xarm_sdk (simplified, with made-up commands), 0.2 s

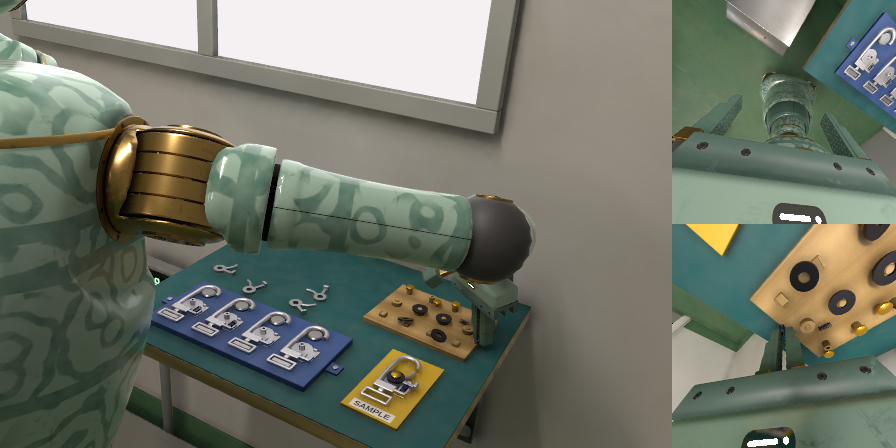R 455 -579 24, 10 -13 -99, 80 60 0, 7. L 318 99 199, 0 0 -100, 1 -100 0, 110. Camera -477 -493 629, 89 16 -42, 21 -98 6
right.set_servo_cartesian([455.2, -578.7, 24.5, -179.9, 9.3, 126.7])
right.set_gripper_position(54)
left.set_servo_cartesian([318.4, 99.3, 199.0, -180.0, 0.2, 0.3])
left.set_gripper_position(850)

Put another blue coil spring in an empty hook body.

right.set_servo_cartesian([454.8, -577.0, 37.9, -179.9, 9.4, 126.7])
right.set_gripper_position(52)
left.set_servo_cartesian([318.5, 99.5, 198.9, -180.0, 0.2, 0.3])
